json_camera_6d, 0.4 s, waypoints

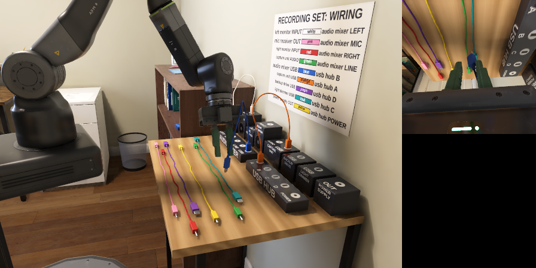R 61 48 736, 9 99 -5, 97 -7 24, 24. Base. Camera 1153, 0 -94 -34
{"arm": {"position": [0.061, 0.048, 0.736], "rotation": [-0.234, 0.073, 0.969, 0.968, -0.070, 0.239], "gripper": 0.024}, "base": [0.000, 0.000, 0.000]}

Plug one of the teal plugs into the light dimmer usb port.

{"arm": {"position": [0.079, 0.086, 0.729], "rotation": [-0.192, 0.406, 0.894, 0.966, -0.083, 0.245], "gripper": 0.024}, "base": [0.000, 0.000, 0.000]}
